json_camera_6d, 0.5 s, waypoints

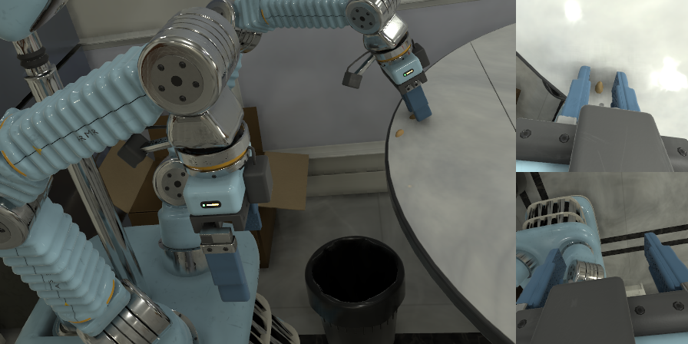R -18 87 569, 17 80 57, -12 59 -80, 94. L 296 -119 979, 49 68 54, 15 55 -82, 28. Camera 1283, -17 -80 -57
{"right": {"position": [-0.018, 0.087, 0.569], "rotation": [0.978, -0.070, -0.195, -0.117, 0.591, -0.798], "gripper": 0.094}, "left": {"position": [0.296, -0.119, 0.979], "rotation": [0.857, -0.486, -0.171, 0.149, 0.551, -0.821], "gripper": 0.028}}

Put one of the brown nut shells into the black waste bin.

{"right": {"position": [-0.018, 0.087, 0.569], "rotation": [0.978, -0.071, -0.195, -0.117, 0.591, -0.798], "gripper": 0.094}, "left": {"position": [0.297, -0.114, 0.982], "rotation": [0.855, -0.489, -0.173, 0.148, 0.550, -0.822], "gripper": 0.028}}
